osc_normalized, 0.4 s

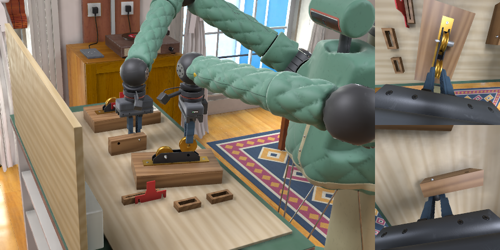R 737 -5 51, 0 0 -100, 96 28 0, 14. L 599 200 131, 0 -4 -100, 3 -100 4, 14. Camera 856 1443 740, -18 -89 -41, -98 18 5

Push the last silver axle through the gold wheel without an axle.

[0.000, 0.009, -0.003, 0.000, 0.000, 0.001, 1.00, -0.001, -0.009, -0.156, 0.063, 0.004, 0.002, 1.00]
